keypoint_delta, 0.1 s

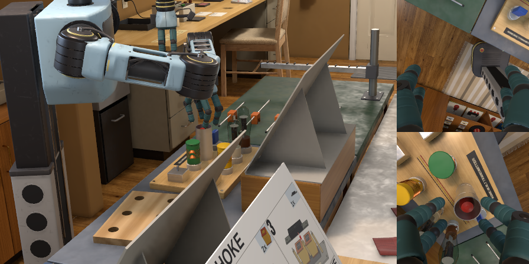R -17 609 1765, -1 100 2, -59 -2 81, 48, tips 19 -32 131, 19 32 131, -19 32 131, -19 -32 131. L -120 469 2029, 0 100 0, 2 0 -100, 112, tips 19 66 131, 19 -66 131, -19 -66 131, -19 66 131. Base. Camera 754, -2 34 94, 100 5 0

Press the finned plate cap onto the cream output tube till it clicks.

R507483447499500491501501503t500500500i500501500m500501500r500500500 L500500500 B500500500
